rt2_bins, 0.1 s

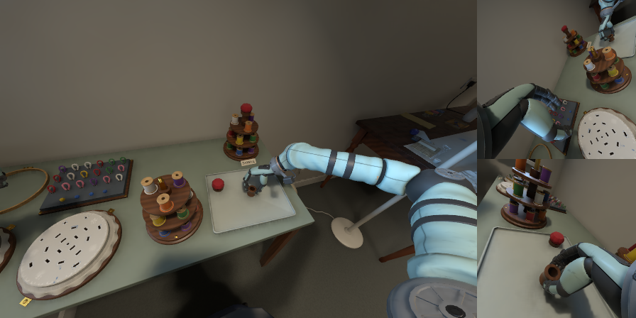R 491 -225 40, -24 25 -94, 72 70 0, 22, tips 12 21 104, 21 55 105, 5 55 105. L 466 294 272, 0 -1 -100, -82 57 0, 39, tips 12 -13 104, 20 -65 105, 5 -65 105. Base. Head -20 31. Camera 211 -31 519, 64 -29 -71, -33 -94 9

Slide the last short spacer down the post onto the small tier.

0 128 139 138 128 128 125 233 128 128 128 128 128 128 128 128 128 128 128 128 128 128 128 130 128 128 128 128 128 128 128 128 128 128 128 128 128 128
